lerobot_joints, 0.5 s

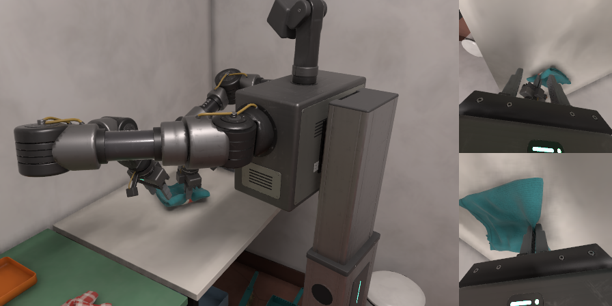R joints 89 -11 -117 88 -70 -12 120, 486 20 51, 23 -8 -97, -91 34 -25, 4. L joints 96 58 -106 135 -50 -4 85, 399 212 174, 10 -49 -87, 98 20 0, 50. Torso joints 747. Base. Camera -437 852 764, 60 -69 -40, -75 -66 1
{"right_j1.pos": 89.3, "right_j2.pos": -10.7, "right_j3.pos": -116.9, "right_j4.pos": 87.8, "right_j5.pos": -70.2, "right_j6.pos": -12.2, "right_j7.pos": 119.8, "right_grip.pos": 4, "left_j1.pos": 95.7, "left_j2.pos": 58.4, "left_j3.pos": -106.1, "left_j4.pos": 135.2, "left_j5.pos": -50.1, "left_j6.pos": -3.9, "left_j7.pos": 84.6, "left_grip.pos": 46, "t1.pos": 747.4, "forward.pos": 0.0, "left.pos": 0.0, "turn_left.pos": 0.0}

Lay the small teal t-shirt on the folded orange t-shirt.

{"right_j1.pos": 93.6, "right_j2.pos": -7.8, "right_j3.pos": -112.7, "right_j4.pos": 88.8, "right_j5.pos": -72.1, "right_j6.pos": -6.2, "right_j7.pos": 117.2, "right_grip.pos": 2, "left_j1.pos": 95.7, "left_j2.pos": 58.3, "left_j3.pos": -106.1, "left_j4.pos": 135.2, "left_j5.pos": -50.1, "left_j6.pos": -3.9, "left_j7.pos": 84.7, "left_grip.pos": 46, "t1.pos": 747.3, "forward.pos": 0.0, "left.pos": 0.0, "turn_left.pos": 0.0}
